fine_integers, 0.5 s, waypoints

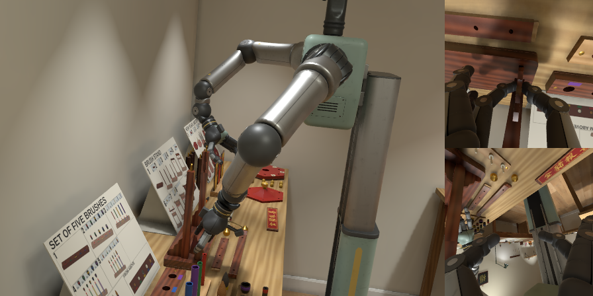R 363 -154 260, -59 41 -70, -64 -76 10, 60, tips 0 -39 137, 23 99 132, 0 38 139, -23 98 133. L 388 213 71, 43 -7 -90, 0 100 -8, 1, tips 0 11 144, 23 -78 145, 0 -8 146, -23 -78 145. Base. Camera 158 1508 743, 14 -96 -25, -98 -16 9
36331,-15391,26042,-25545,9937,11275,5960,0,-3929,13655,2303,9943,13198,0,3801,13856,-2303,9811,13311,38837,21312,7073,-219,26993,-1056,110,0,1130,14402,2303,-7760,14509,0,-751,14558,-2303,-7768,14470,0,0,0

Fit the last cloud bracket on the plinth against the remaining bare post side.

36330,-15395,26042,-25536,9927,11276,5970,0,-3946,13648,2303,10322,12834,0,3796,13884,-2303,10157,12967,38309,21198,6860,-217,26995,-1059,0,0,-1314,13054,2303,-7769,14502,0,2799,12114,-2303,-7831,14452,-3,-5,2
